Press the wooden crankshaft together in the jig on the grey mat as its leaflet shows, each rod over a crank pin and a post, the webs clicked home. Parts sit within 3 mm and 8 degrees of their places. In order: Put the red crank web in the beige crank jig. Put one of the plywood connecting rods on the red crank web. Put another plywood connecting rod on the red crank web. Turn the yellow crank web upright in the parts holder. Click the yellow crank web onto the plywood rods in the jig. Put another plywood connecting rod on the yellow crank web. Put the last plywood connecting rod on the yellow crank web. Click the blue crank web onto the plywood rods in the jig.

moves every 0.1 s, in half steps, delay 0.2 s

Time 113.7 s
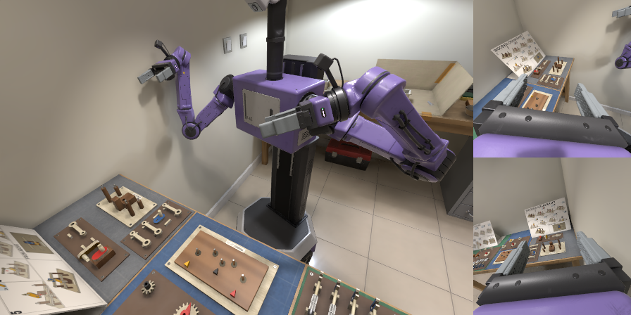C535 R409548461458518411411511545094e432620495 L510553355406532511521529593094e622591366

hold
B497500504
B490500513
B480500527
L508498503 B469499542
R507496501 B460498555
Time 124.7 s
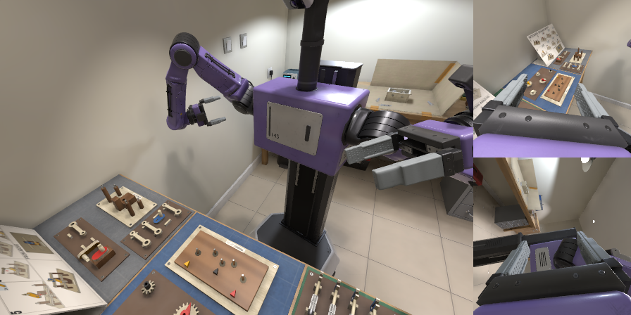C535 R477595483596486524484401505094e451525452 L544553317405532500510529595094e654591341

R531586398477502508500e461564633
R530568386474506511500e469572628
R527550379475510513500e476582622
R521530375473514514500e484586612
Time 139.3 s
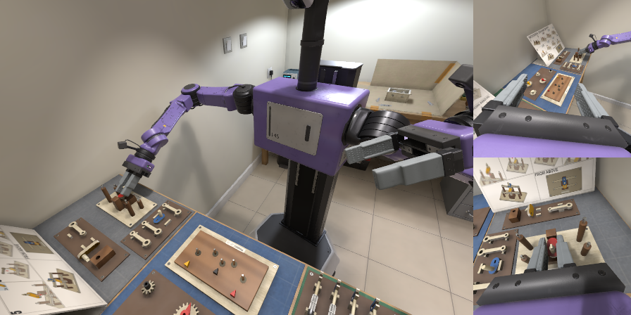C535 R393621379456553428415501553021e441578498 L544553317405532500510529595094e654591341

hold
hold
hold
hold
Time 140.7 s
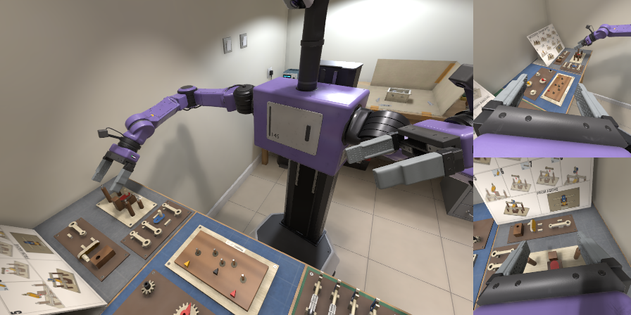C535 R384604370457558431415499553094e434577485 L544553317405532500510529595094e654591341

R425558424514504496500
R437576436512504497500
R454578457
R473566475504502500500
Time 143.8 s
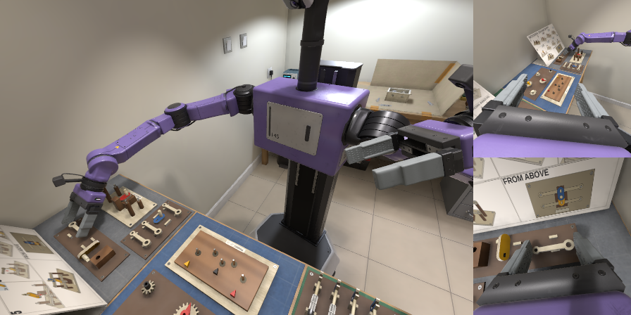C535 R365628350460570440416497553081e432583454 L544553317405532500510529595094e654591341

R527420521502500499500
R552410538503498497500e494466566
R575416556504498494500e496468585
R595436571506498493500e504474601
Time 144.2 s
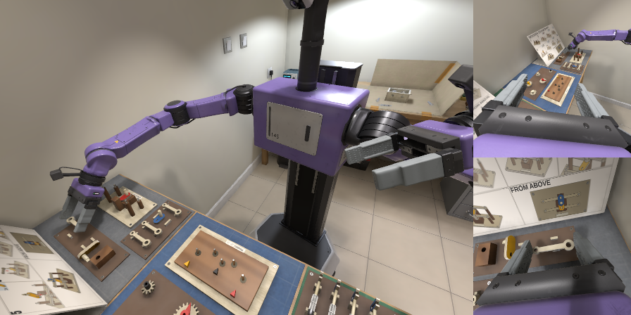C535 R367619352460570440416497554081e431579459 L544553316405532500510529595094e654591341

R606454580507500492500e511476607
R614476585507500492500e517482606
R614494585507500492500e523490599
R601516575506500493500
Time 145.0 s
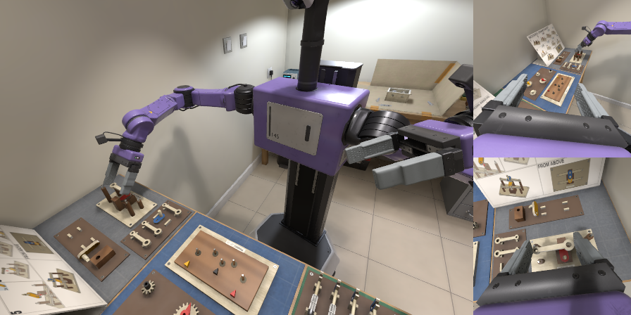C535 R398610375464575444415499553081e436575488 L544553317405532500510529595094e654591341

R503514501
hold
hold
hold
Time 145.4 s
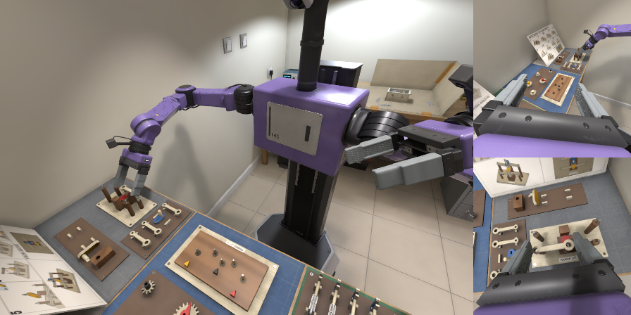C535 R400614376465576444415500552081e436575489 L544553317405532500510529595094e654591341

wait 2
R500502500
R500504500
R500508500
R500512500
R500516500
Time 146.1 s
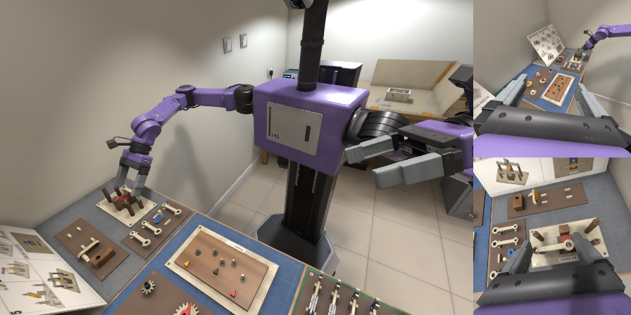C535 R400615376465576444415500553081e436575489 L544553317405532500510529595094e654591341

R500518500
R500518500
R500516500
hold
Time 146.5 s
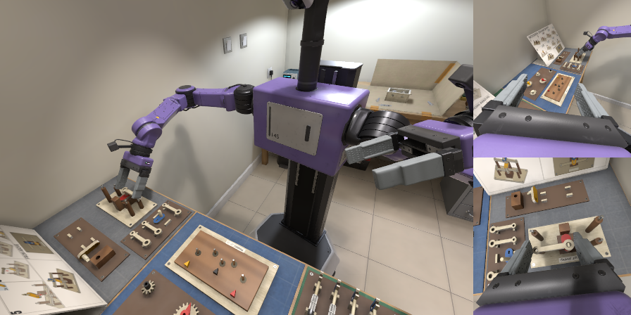C535 R400618376466576444415500553081e436576489 L544553317405532500510529595094e654591341

hold
R501502502
hold
hold
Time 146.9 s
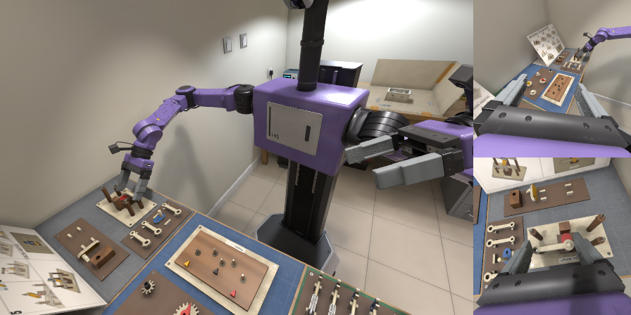C535 R400619376465576444415500553081e436576489 L544553317405532500510529595094e654591341

R501506502
R501512502
R501516502
R501516502502500499512
hold
R500506500
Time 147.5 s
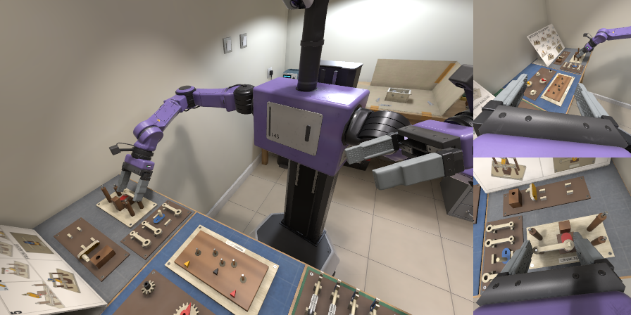C535 R400621376465575444415500553082e436576489 L544553317405532500510529595094e654591341

R500502500500500500500
hold
hold
hold
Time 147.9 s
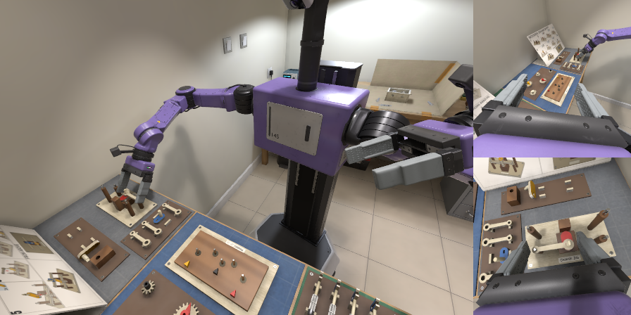C535 R400622376465576445415500553093e436577489 L544553317405532500510529595094e654591341

R500482500
R501464497
R512434488496500502500
R529418476492500506500
R556424453484500509500
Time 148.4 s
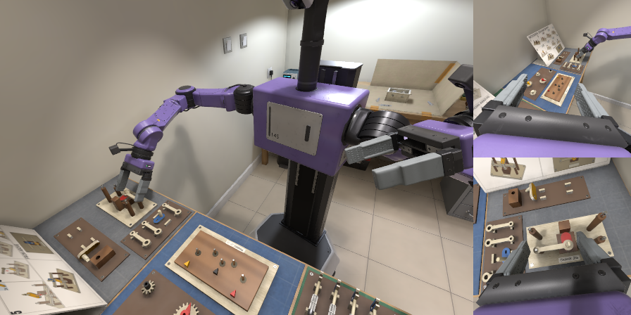C535 R400617376465576444415500553093e436576489 L544553317405532500510529595094e654591341

R578444434480500513500
R592476422476500515500e489512461
R597504417474498516500e486522454
R595530423473498514500e487532447
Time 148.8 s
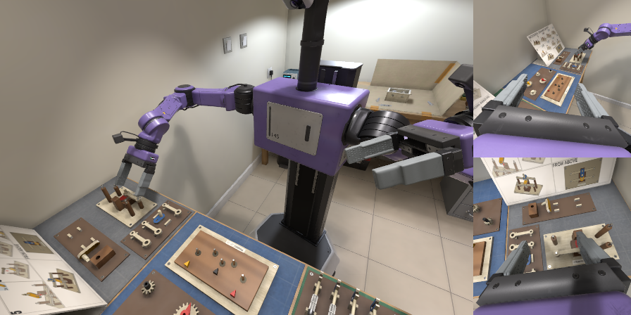C535 R411607367461567438415499553093e435574485 L544553317405532500510529595094e654591341

R585548431475498513500e490538443
R563556450483498510500
R541554469490500507500
R519536485
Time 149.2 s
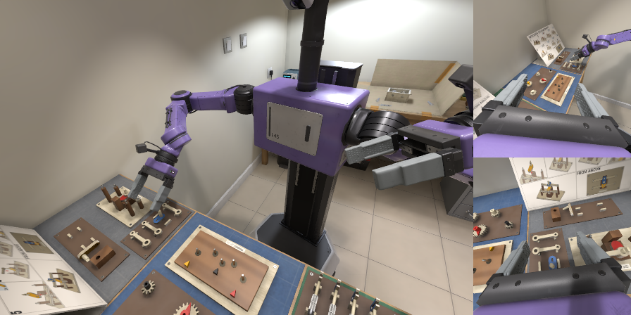C535 R425613355456555429415500552093e433580477 L544553317405532500510529595094e654591341

R506518495496500502500
R502506499
hold
hold
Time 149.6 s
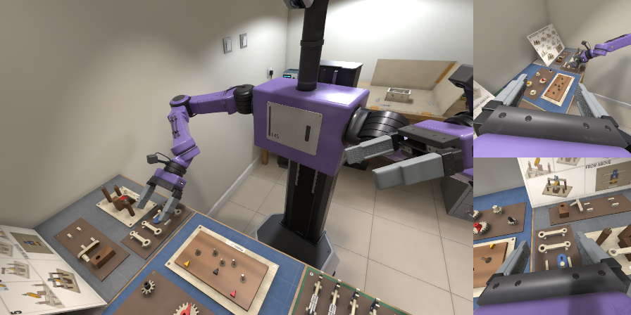C535 R427618353455553428415500553093e432582475 L544553317405532500510529595094e654591341

hold
R494520492
R488538483
R486548478502498499500
R486546478
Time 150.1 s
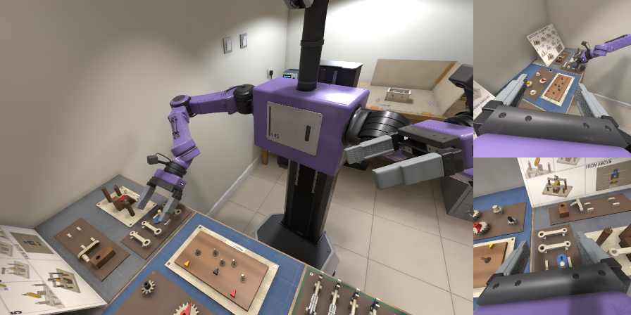C535 R427620353456553428415500552093e432583474 L544553317405532500510529595094e654591341

R490534483
R492526488
hold
hold
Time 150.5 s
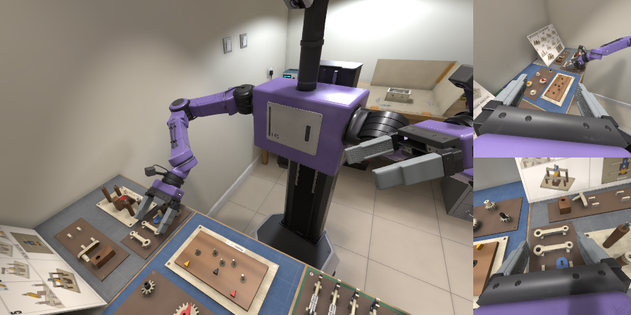C535 R424627349456553428414500552093e432586471 L544553317405532500510529595094e654591341

R500502500
R500500500500500500460
R500500500500500500460
R500500500500500500460
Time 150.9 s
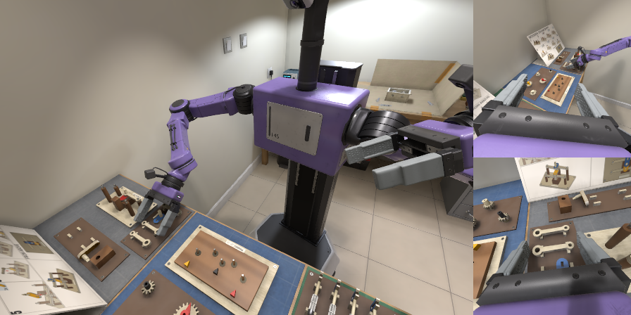C535 R424627349456553428414500552081e432586470 L544553317405532500510529595094e654591341

R500500500500500500490
R500500500500500500490
R500500500500500500490
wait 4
R500488500
R499474503
R494446507
R487424515
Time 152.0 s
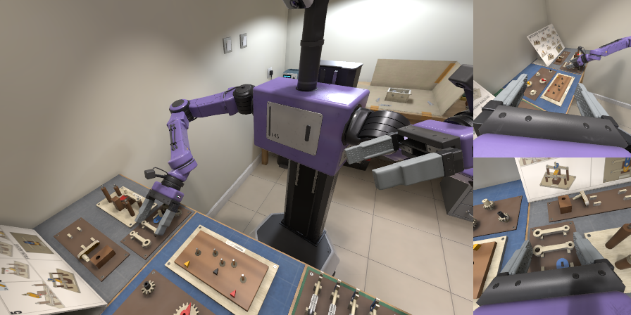C535 R424626349456553428414500552081e432585470 L544553317405532500510529595094e654591341

R471408528
R453406543
R435416560
R424430571
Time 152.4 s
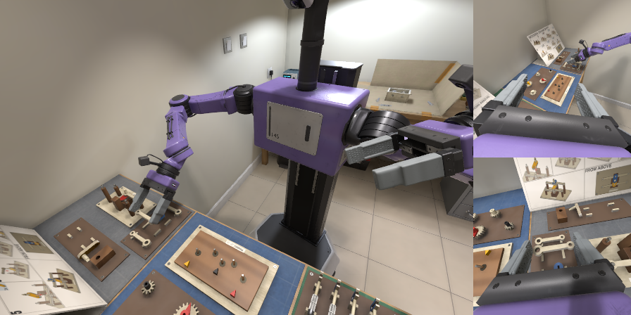C535 R420613353456553428414500552081e432580476 L544553316405532500510529595094e654591341

R415448580
R410464584500502500500
R408480587
R408496587
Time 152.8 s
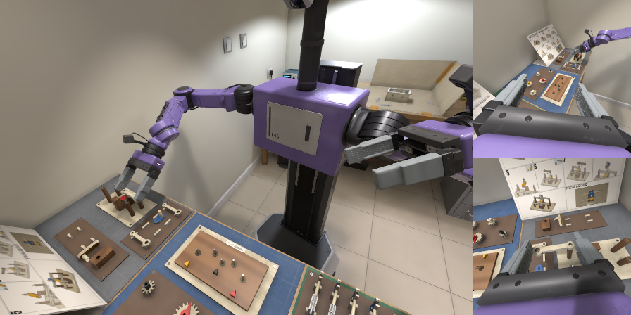C535 R408603365456553428414500552081e436575488 L544553317405532500510529595094e654591341

R409514586
R415530580
R432546563
R453554543
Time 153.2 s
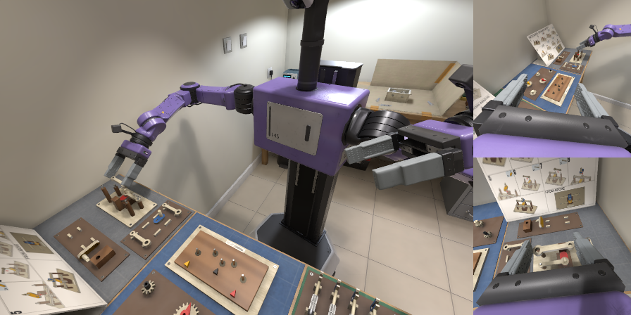C535 R393604379456553428415500552081e441574499 L544553317405532500510529595094e654591341

R478550523
R490538511
R499524503
hold
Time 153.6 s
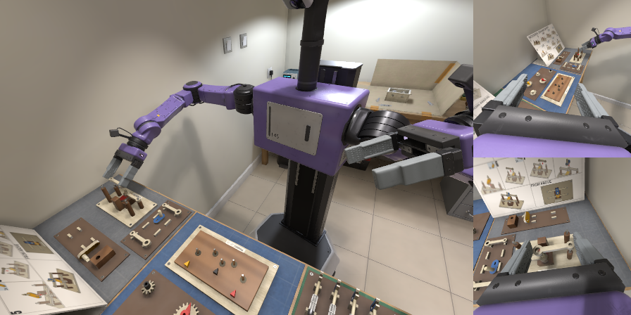C535 R387612384456553428415500552081e443575502 L544553317405532500510529595094e654591341

hold
R500500500
hold
hold
hold
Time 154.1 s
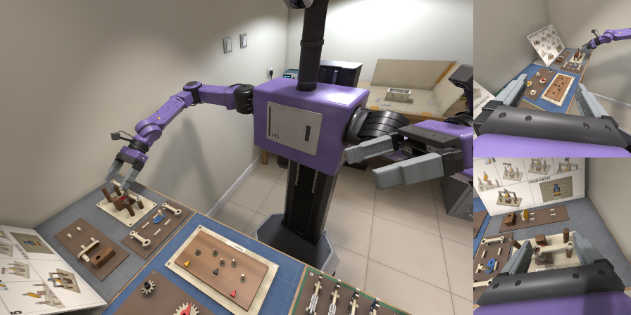C535 R387614384456554428415500552081e442575502 L544553317405532500510529595094e654591341

R500502500
R502504499
R502510499
R502514499
R500518500
R500520500
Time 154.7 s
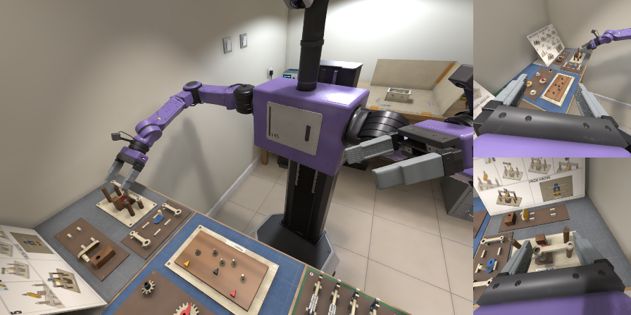C535 R387615384456553428415500552081e442575501 L544553317405532500510529595094e654591341

R500520500
R500518500
R500512500
hold
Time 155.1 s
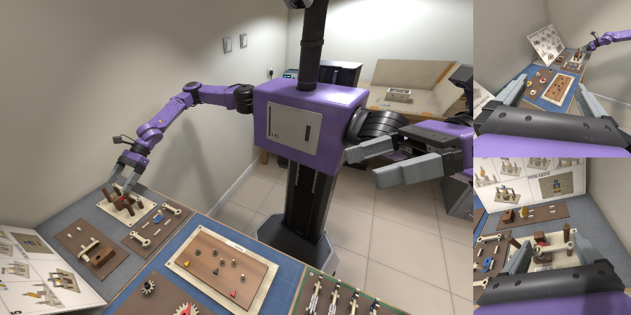C535 R387618384456553428415500552081e442576501 L544553317405532500510529595094e654591341

hold
hold
R500502500500500500512
hold
hold
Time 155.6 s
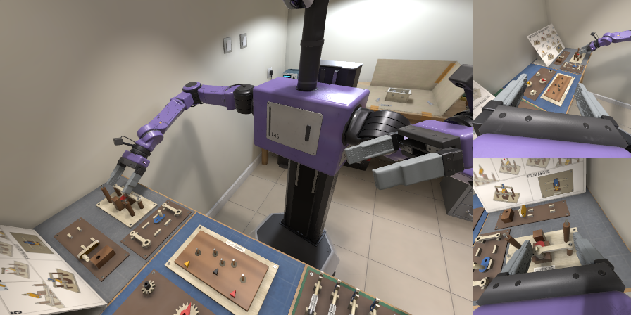C535 R387619384456553428415500552081e442576501 L544553317405532500510529595094e654591341

hold
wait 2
R500484500
R499464498502500499500
R501436478509500500500
